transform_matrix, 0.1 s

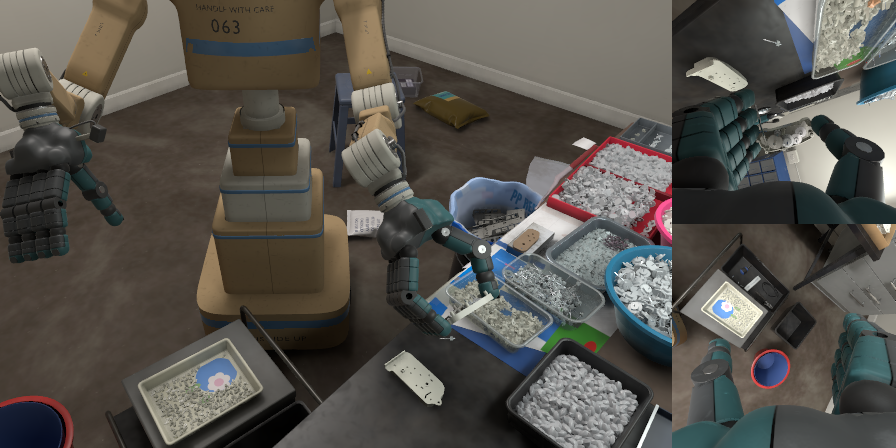R 644 -252 873, 43 22 -87, 89 -26 37, 156, tips 0 -96 181, 43 93 184, 14 93 184, -14 93 184, -43 93 184. L 803 384 845, 63 49 -60, -42 87 26, 79, tips 0 55 180, 43 -51 184, 14 -51 184, -14 -51 184, -43 -51 184. Camera 1357 188 1457, -78 1 -63, 1 100 0
right matrix: 0.146 0.891 0.430 0.644 0.939 -0.262 0.222 -0.252 0.311 0.371 -0.875 0.873; gripper: 0.156; thumb: 0.000 -0.096 0.181; index: 0.043 0.093 0.184; middle: 0.014 0.093 0.184; ring: -0.014 0.093 0.184; little: -0.043 0.093 0.184
left matrix: -0.652 -0.422 0.630 0.803 -0.090 0.868 0.488 0.384 -0.753 0.261 -0.604 0.845; gripper: 0.079; thumb: 0.000 0.055 0.180; index: 0.043 -0.051 0.184; middle: 0.014 -0.051 0.184; ring: -0.014 -0.051 0.184; little: -0.043 -0.051 0.184

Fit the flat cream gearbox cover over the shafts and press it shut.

right matrix: 0.146 0.891 0.430 0.643 0.940 -0.261 0.222 -0.252 0.310 0.372 -0.875 0.873
left matrix: -0.652 -0.422 0.630 0.802 -0.093 0.869 0.485 0.384 -0.752 0.258 -0.606 0.845; gripper: 0.064; thumb: 0.000 0.042 0.179; index: 0.043 -0.045 0.184; middle: 0.014 -0.045 0.184; ring: -0.014 -0.045 0.183; little: -0.043 -0.045 0.183
